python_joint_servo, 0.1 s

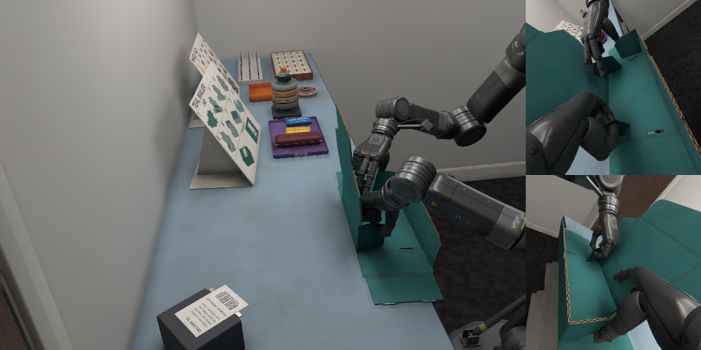R joints 21 20 -20 105 53 -65 -27, 478 -76 959, 21 27 -94, 56 75 34, 96, tips 15 -13 122, 24 105 125, 7 106 126, -10 40 67, -22 39 60. L joints 40 25 -36 89 62 -76 -41, 504 97 940, 11 2 -99, -28 96 -2, 0, tips 17 -37 105, 19 -51 108, 7 -46 61, -10 -42 56, -22 -42 51. Torso joints 388. Base. Camera 747 1003 1617, 1 -88 -48, -100 4 -8
right.servo_j([0.366, 0.356, -0.343, 1.835, 0.931, -1.132, -0.463])
right.gripper.move(0.096)
right.move_thumb(0.015, -0.013, 0.122)
right.move_index(0.024, 0.105, 0.125)
right.move_middle(0.007, 0.106, 0.126)
right.move_ring(-0.010, 0.040, 0.067)
right.move_little(-0.022, 0.039, 0.060)
left.servo_j([0.707, 0.434, -0.631, 1.556, 1.082, -1.319, -0.712])
left.gripper.move(0.000)
left.move_thumb(0.017, -0.037, 0.105)
left.move_index(0.019, -0.051, 0.108)
left.move_middle(0.007, -0.046, 0.061)
left.move_ring(-0.010, -0.042, 0.056)
left.move_little(-0.022, -0.042, 0.051)
torso.move(0.388)
base.move(0.000, 0.000, 0.000)

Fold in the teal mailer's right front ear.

right.servo_j([0.364, 0.241, -0.413, 1.912, 0.617, -1.201, -0.205])
right.move_thumb(0.014, -0.011, 0.122)
right.move_index(0.024, 0.107, 0.124)
right.move_ring(-0.010, 0.040, 0.066)
right.move_little(-0.021, 0.039, 0.060)
left.servo_j([0.698, 0.427, -0.637, 1.520, 1.087, -1.314, -0.728])
left.move_thumb(0.022, -0.060, 0.091)
left.move_index(0.025, -0.029, 0.089)
left.move_middle(0.006, -0.045, 0.063)
left.move_ring(-0.010, -0.042, 0.057)
left.move_little(-0.021, -0.042, 0.051)
